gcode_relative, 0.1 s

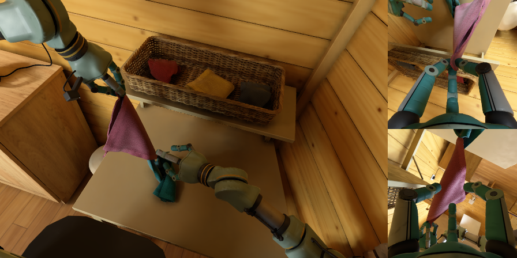R 461 -30 259, 34 85 -41, -93 36 -3, 50, tips 0 -33 146, 29 16 147, -28 16 147. L 503 118 448, 31 -30 -90, -43 80 -42, 0, tips 0 14 147, 6 -1 149, -4 -2 149. Base. Camera 118 -174 874, 60 13 -79, 29 -95 7

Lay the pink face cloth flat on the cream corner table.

T1 G91 G1 X0.0 Y0.0 Z2.0 A0.0 B0.0 C0.0 S49.8
T2 G91 G1 X0.0 Y-0.1 Z2.0 A-0.7 B0.3 C0.5 S19.4
